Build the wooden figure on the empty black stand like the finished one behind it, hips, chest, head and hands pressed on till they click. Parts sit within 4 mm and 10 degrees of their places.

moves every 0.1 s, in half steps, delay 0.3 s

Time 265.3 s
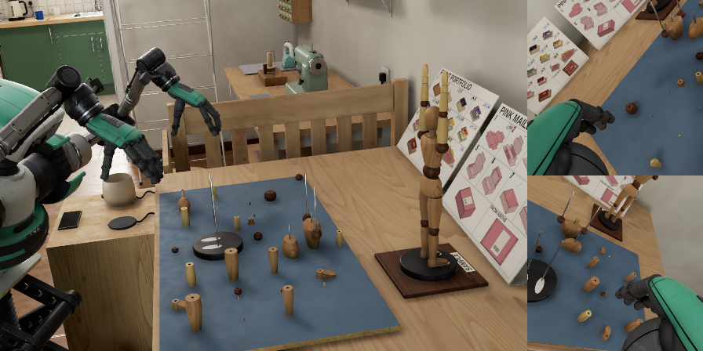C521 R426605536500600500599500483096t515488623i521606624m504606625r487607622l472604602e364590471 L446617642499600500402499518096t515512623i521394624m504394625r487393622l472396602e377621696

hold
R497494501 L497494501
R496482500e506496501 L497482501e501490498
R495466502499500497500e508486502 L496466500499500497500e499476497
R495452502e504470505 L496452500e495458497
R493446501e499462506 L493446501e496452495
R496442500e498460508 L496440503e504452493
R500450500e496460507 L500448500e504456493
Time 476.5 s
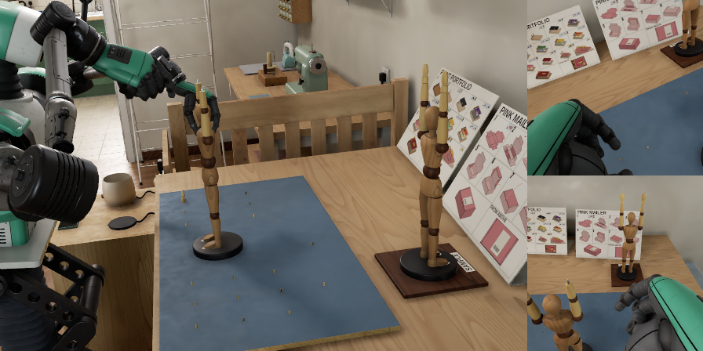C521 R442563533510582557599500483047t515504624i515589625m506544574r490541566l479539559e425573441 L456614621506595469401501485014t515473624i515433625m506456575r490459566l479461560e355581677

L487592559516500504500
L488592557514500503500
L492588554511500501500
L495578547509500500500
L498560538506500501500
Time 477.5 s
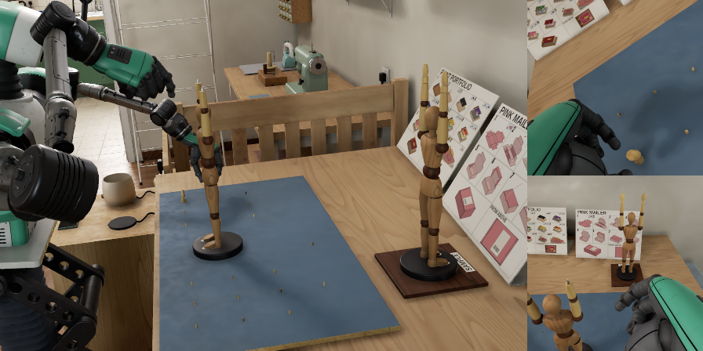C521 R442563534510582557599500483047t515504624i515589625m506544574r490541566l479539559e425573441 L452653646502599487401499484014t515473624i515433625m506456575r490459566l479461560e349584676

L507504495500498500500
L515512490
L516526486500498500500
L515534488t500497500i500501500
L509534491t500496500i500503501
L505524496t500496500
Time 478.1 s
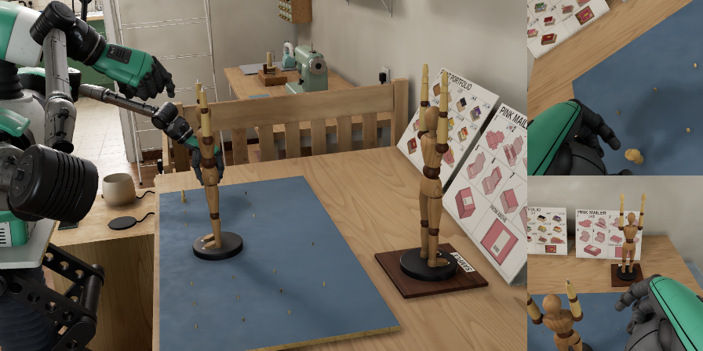C521 R442563533510582557599500483047t515504624i515589625m506544574r490541566l479539559e425573441 L453655645502599487401499484014t515473624i515433625m506456575r490459566l479461560e352585676

L498514499t500499500i500502500
Lt500494498i500506498m500500499r500500499l500500499
Lt500499500i500502500m500500499r500501500l500499500
Lt500498500i500502500m500500499l500499500
Lt499499501i500503501m500500501l500500501
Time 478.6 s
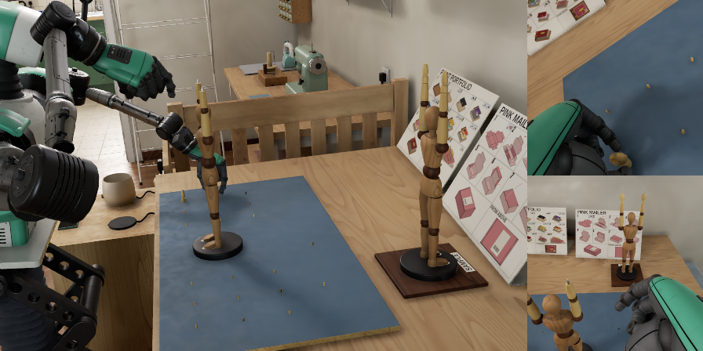C521 R442563534510582557599500483047t515504624i515589625m506544574r490541566l479539559e425573441 L455662643502599487401499483008t515470624i515436626m506456575r490459566l479461560e355586676

Lt500497500i501505500m500500501
Lt500496500i501505500r500499500
Lt500495500i501506500
Li500505500
Lt500497499i500505498m500500499l500500499
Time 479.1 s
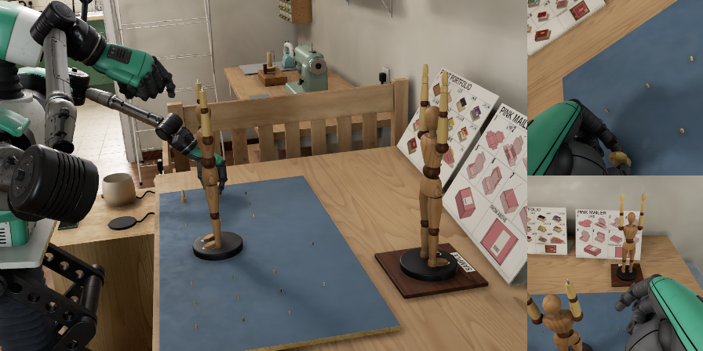C521 R442563533510582557599500483047t515504624i515589625m506544574r490541566l479539559e425573441 L455662643502599487401499483001t515465624i516442626m506456574r490460566l479461560e355586676

Lt501490496i502511495m500500497r500500497l501500497
Lt502483493i503517492
Lt502482493m500500497r500500497
Lt502482493i503517493m500500497r500500497l501500497
Lm500500497r500500497
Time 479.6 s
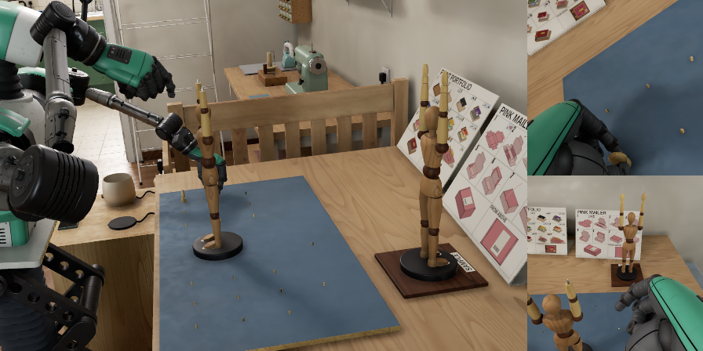C521 R442563533510582557599500483047t515504624i515589625m506544574r490541566l479539559e425573441 L455662643502599487401499483000t515464624i516445625m506456572r490460564l479461558e355586676

Lm500500497
Lm500500497r500500497l500500498
hold
Lt502483494m500500497r500500497l500500498
L500492500
L500482500m500500497r499499498l500499498
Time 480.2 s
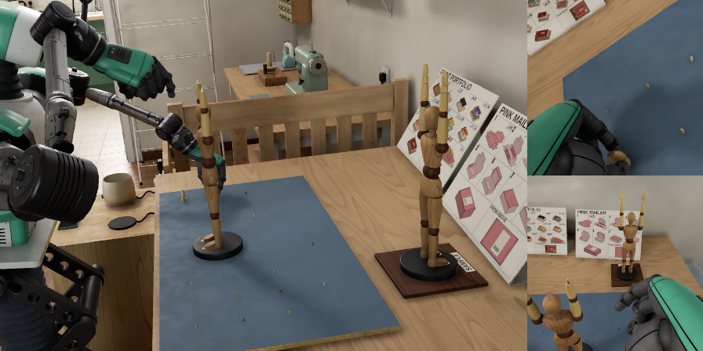C521 R442563533510582557599500483047t515504624i515589625m506544574r490541566l479539559e425573441 L455662643502599487401499483000t515463624i516445625m506456568r491460560l479461554e355586676

L500462500
L499438497500498500500
L501414489m500499498r500499499l500499499
L501398480
L502390470
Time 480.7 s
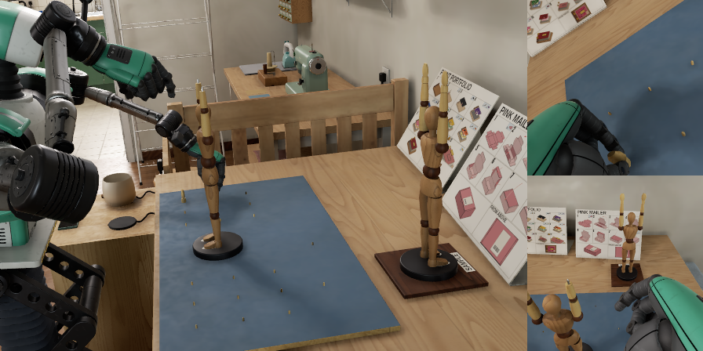C521 R442563534510582557599500483047t515504624i515589625m506544574r490541566l479539559e425573441 L455657643502599487401500483000t515463624i516445625m506456564r490459557l479460552e353585676

L503390461r500498499l500499500
L504392454
L506396451500498500500
L507398445
L507400440
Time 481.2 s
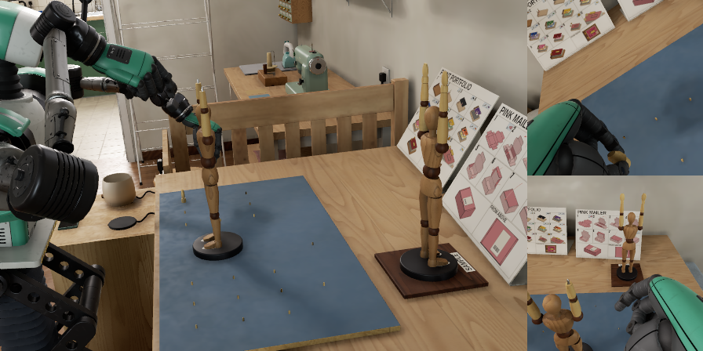C521 R442563533510582557599500483047t515504624i515589625m506544574r490541566l479539559e425573441 L456631637502599487402500482000t515463624i516445625m506455563r490458556l478459551e354582676

L508402438e569478493
L509404437e571468490
L508404434
L508406429
L508408429
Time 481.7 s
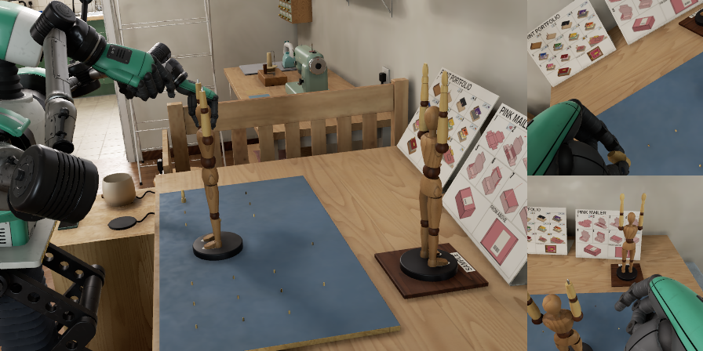C521 R442563534510582557599500483047t515504624i515589625m506544574r490541566l479539559e425573441 L457606622502599488402500481000t515463624i516445625m506455563r490457556l478458551e368578676

L511408429
L511410427
L510412426
L509412423502498501500e568440443
L508416421e561434435
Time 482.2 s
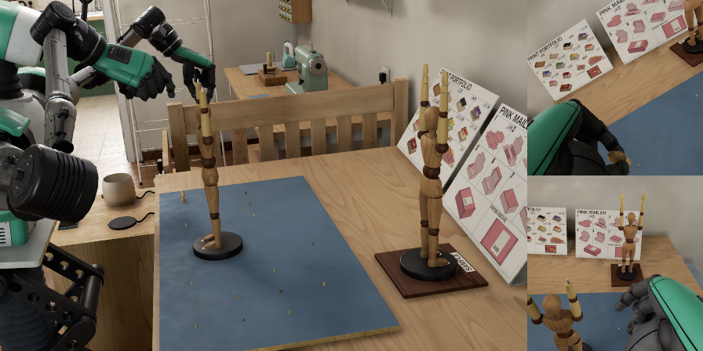C521 R442563534510582557599500483047t515504624i515589625m506544574r490541566l479539559e425573441 L459582605502599488402500481000t515463624i516445625m506455563r490457556l478458551e388568668

L506426420500498500500
L504442423
L501462435
L497484453500498500500
L497496476
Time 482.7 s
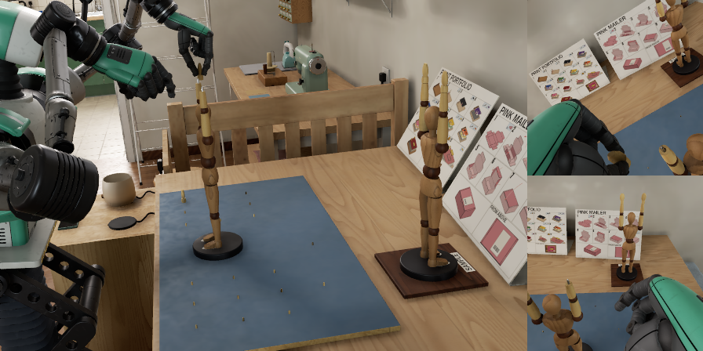C521 R442563533510582557599500483047t515504624i515589625m506544574r490541566l479539559e425573441 L461562585502599489402500480000t515463624i516445625m506455563r490457556l478458551e403554652

L497502492
hold
hold
hold
L501506498501496494500
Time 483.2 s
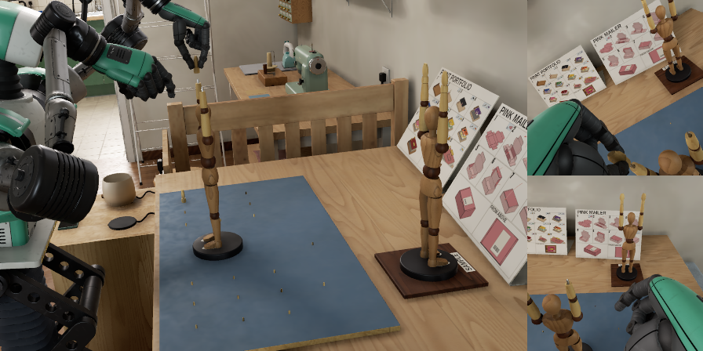C521 R442563533510582557599500483047t515504624i515589625m506544574r490541566l479539559e425573441 L461559577502599489402500479000t515463624i516445625m506455563r490457556l478458551e406551647

L501512498501492489500
L498516499
L498516499
L500516500
L502516501
